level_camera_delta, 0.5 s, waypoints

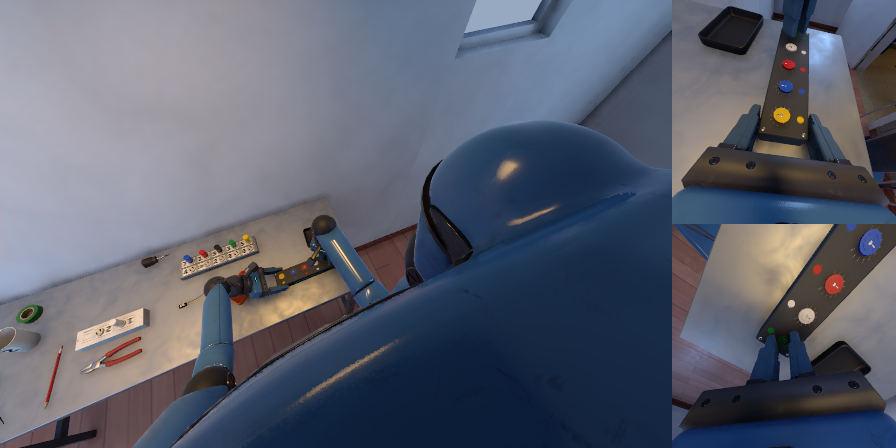R -37 833 372, 0 100 0, -94 0 33, 19. L -205 860 296, 75 57 33, 40 1 -91, 64. Base. Camera 1687, 0 85 53, 100 0 0

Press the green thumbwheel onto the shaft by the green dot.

R499505501500497500481 L500501499500500500489 B500500500
